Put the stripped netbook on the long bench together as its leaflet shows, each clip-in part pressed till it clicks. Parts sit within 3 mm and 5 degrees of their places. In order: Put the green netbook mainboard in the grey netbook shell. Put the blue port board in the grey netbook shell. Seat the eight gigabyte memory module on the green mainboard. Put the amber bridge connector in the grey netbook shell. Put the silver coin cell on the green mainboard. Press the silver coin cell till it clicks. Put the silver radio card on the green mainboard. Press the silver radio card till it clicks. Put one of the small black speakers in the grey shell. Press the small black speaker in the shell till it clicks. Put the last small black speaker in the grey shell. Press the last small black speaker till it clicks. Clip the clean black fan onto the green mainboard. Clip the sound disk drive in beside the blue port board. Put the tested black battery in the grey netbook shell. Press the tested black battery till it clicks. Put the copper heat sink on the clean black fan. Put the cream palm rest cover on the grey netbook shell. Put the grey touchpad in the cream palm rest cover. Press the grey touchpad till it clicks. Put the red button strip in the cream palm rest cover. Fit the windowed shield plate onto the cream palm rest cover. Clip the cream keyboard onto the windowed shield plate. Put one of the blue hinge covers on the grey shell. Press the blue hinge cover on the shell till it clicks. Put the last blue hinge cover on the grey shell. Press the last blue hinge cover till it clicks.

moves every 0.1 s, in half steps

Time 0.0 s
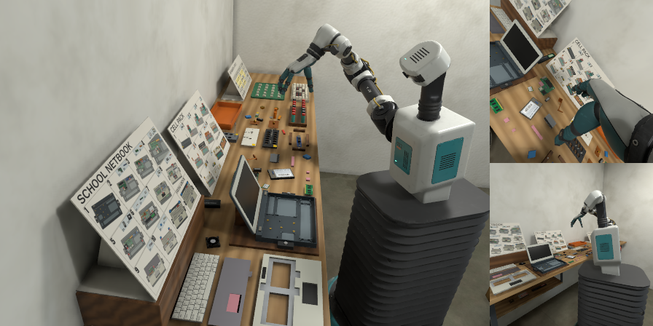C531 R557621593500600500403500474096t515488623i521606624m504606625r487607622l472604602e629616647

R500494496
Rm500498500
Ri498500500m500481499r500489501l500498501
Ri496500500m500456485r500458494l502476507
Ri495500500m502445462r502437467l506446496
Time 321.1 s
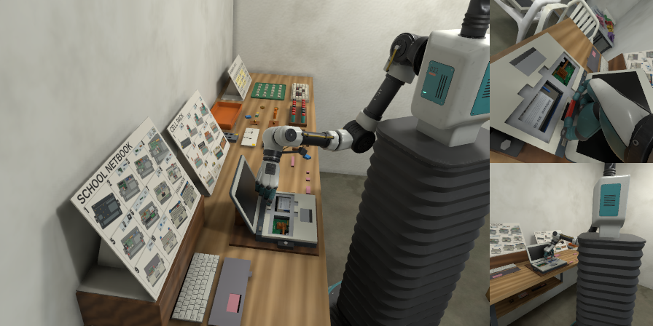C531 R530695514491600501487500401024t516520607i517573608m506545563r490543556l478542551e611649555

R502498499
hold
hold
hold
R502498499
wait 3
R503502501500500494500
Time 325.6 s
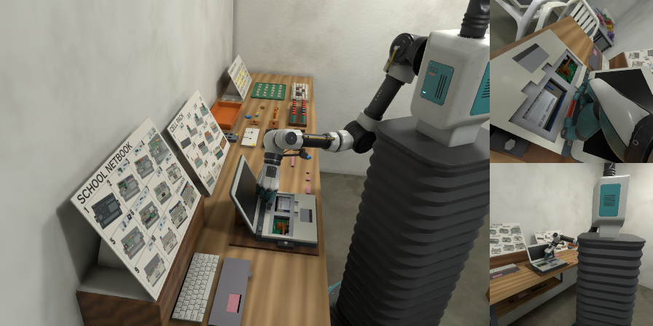C531 R531698515490600501486500401024t516519607i517573608m506545563r490543556l478542551e613650556

hold
hold
Rt501504500i501496500
Rt500493502i499510502m500499508r500498508l501498506
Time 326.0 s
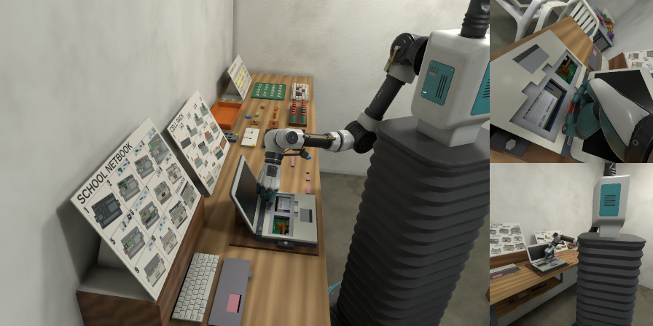C531 R531697515490599501486500401013t517527605i518566606m506545563r490543556l478542551e613650556

Rt499489502i498512502
hold
Rm500500505
Rr500500502l500500502
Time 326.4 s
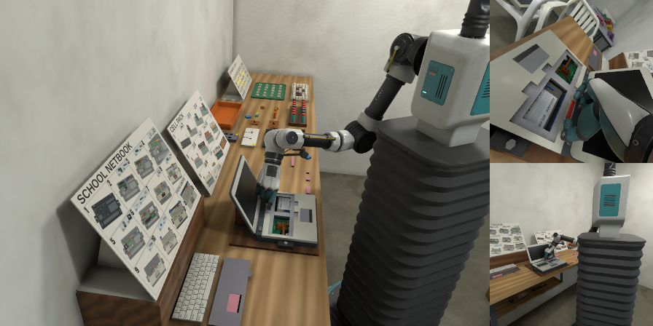C531 R531697515490599501486500401029t516516607i516577608m506544572r490541563l479540557e613650556

hold
R501494497r500500502
R501482497l500499501
R501468497
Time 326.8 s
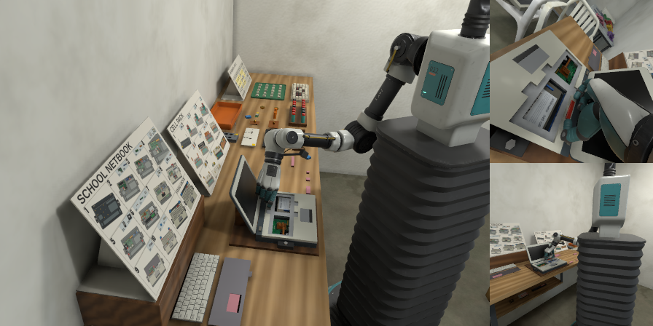C531 R531696515490599501486500401029t516516607i516578608m506543574r490540566l478540559e613650556

R500454500
R502452499
R502464499
hold
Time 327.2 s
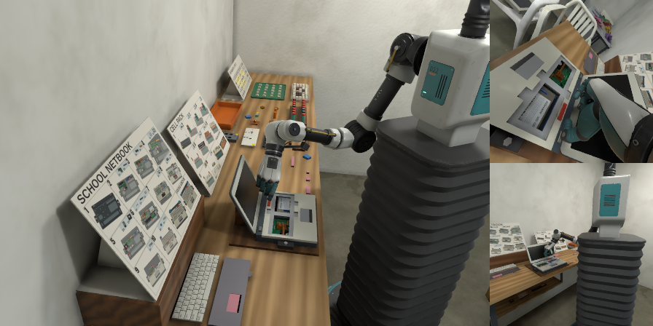C531 R531689515489599501486500401029t516516607i516578608m506543574r490540566l478539559e612650556

hold
hold
Rt501500501i500501502
Rt502496508i499507510
Rt503487515i499517516
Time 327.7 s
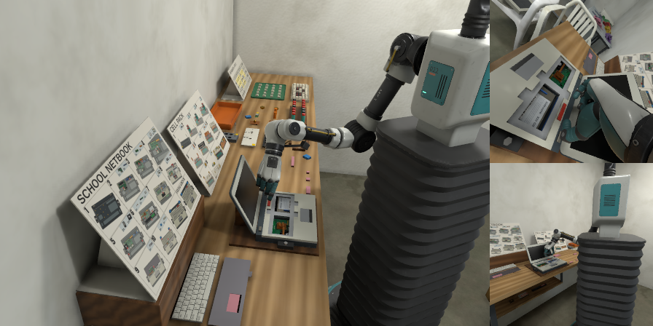C531 R531689515490599501486500401035t517513612i515583615m506543574r490540566l478539559e612650557

Rt498478515i499521513
Rt499478508i501515506
R501496497t498487501i501509500
Rt499494498
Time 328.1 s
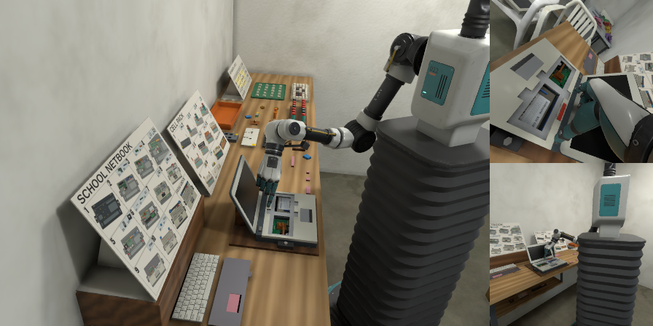C531 R531688515490599501486500401069t516490624i515604624m506543574r490540566l478539559e612650557

hold
hold
R502490499t500508501i500496501
R502484499
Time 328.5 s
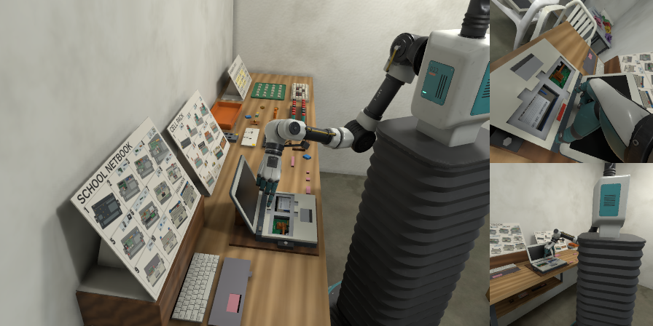C531 R531688515490599501486500401068t515490623i515604624m506543574r490540566l478539559e612650556

Ri500494501
R502492499t500505501i500495501
Rt500509501i500491501m500500498r500500498l501500499
Rt499500500i500498500m499500500r500500501l501500500
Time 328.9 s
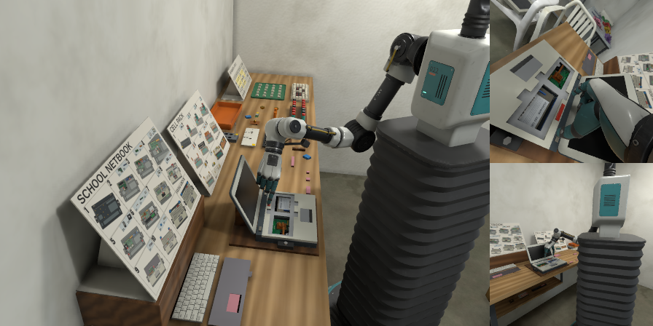C531 R531687515490599501486500401054t516500625i515595626m506544574r490540565l479539559e612650557

Rm500500501r500500501
Rm500500501l500500501 B501500503
Rt500498500 B502500510
B504500521
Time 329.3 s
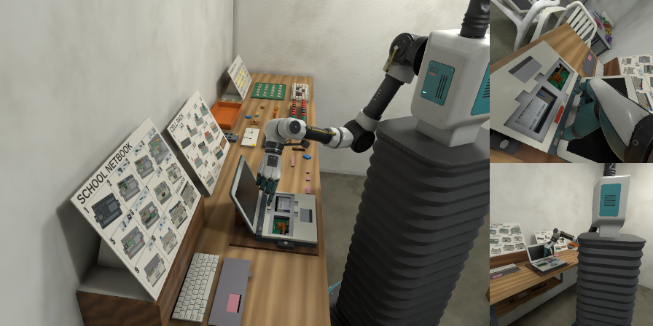C531 R530687512490599501488500401057t515497624i515596626m506543574r490540566l479539560e611650556

B507501534
B510501546
B512502555
B514502563
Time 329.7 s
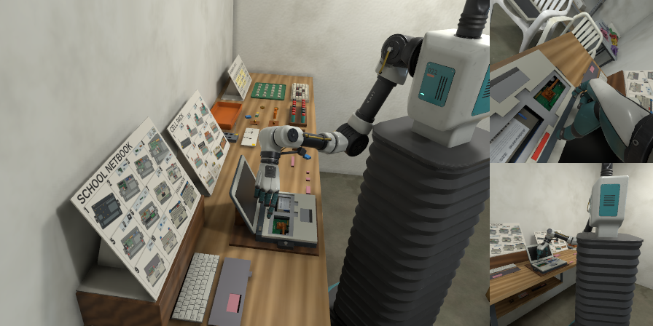C531 R528687493490599499502500400057t515497625i515596626m506543574r490540566l479539560e603650548

B515502571
B516502576
B517503581
B518503583
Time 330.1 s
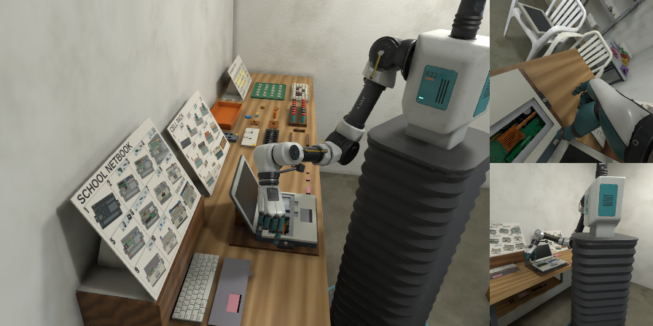C531 R529687461490599497524500403057t515497625i515596626m506543574r490540566l479539560e591650532

B518502584
B517502582
B516503579
B515503571
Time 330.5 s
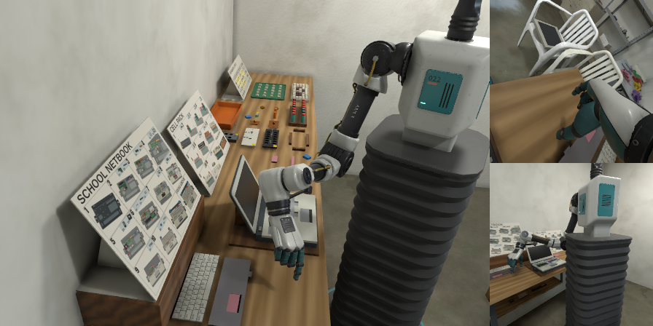C531 R538687429491599495546500411057t515497625i515596625m506543574r490540566l479539560e582650512

B514502566
B512501557
B511501548
B508501536
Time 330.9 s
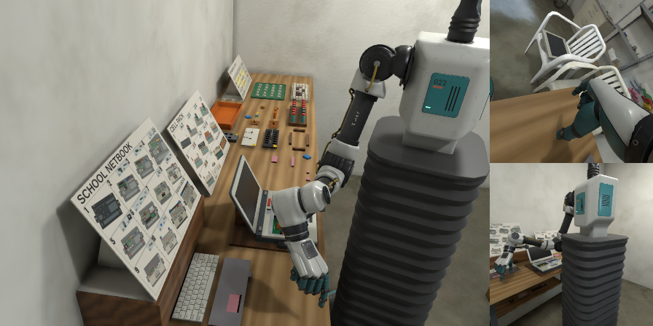C531 R548687409492599494559500419057t515497625i515596625m506543574r490540566l479539560e578650496

B505500526
B503500514
hold
hold
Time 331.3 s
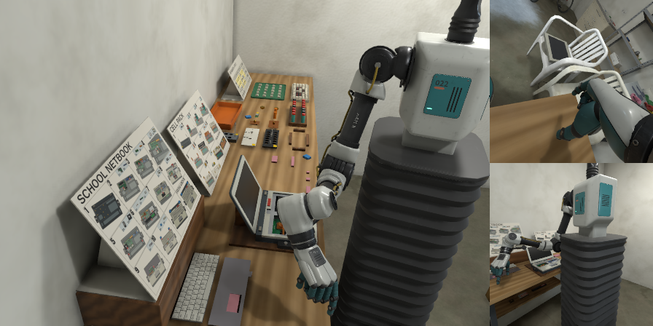C531 R551687404492599494562500421057t515497625i515596625m506543574r490540566l479539560e578650492

R501496502500502500500 B500500500
R493496509500514500500
R481498518500530500500
R467498525502548499500
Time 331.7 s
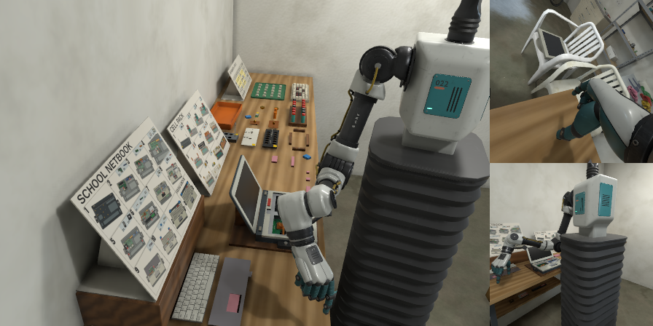C531 R549687406491599495552500414057t515497625i515596625m506543574r490540566l479539560e578650494

R455498523501562497500
R452496520501570497500
R450498521499572498500
R450496521499572498500
